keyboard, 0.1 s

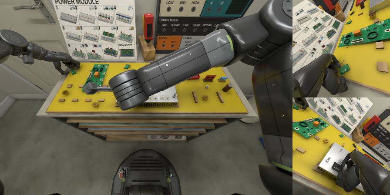R -58 367 232, -5 100 -1, 2 1 100, 9, tips 18 30 107, 18 62 108, 6 45 62, -10 43 56, -22 42 51. L -429 402 434, 0 100 0, -78 0 -63, 18, tips 17 -24 106, 17 -70 107, 6 -44 74, -10 -40 66, -21 -39 60. Base. Head 0 45. Camera 410, 0 84 54, 100 0 0

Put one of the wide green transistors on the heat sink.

R> x9 thumb 0 -2 1 index 0 2 1 L> x1 thumb 0 -3 0 index 1 2 0
